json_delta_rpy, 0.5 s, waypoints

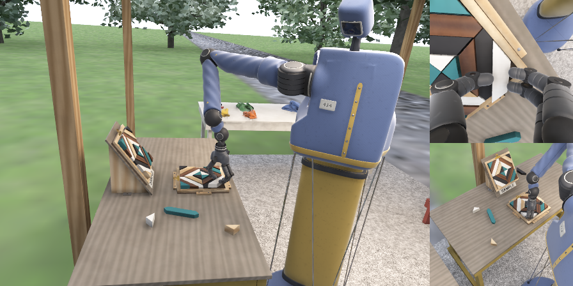R 167 -533 890, 0 2 -100, 14 99 2, 25, tips 0 -26 159, 15 22 160, -15 22 161. Base. Camera 1479 119 1659, -83 -44 -35, -49 87 6

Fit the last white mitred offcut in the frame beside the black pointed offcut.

{"arm": {"position": {"x": -0.8, "y": -3.2, "z": -12.5}, "grip": 0.07, "thumb": {"thumb_x": 0.0, "thumb_y": 9.0, "thumb_z": -4.9}, "index": {"index_x": 0.0, "index_y": -7.0, "index_z": -3.1}, "middle": {"middle_x": 0.0, "middle_y": -8.0, "middle_z": -4.0}}}
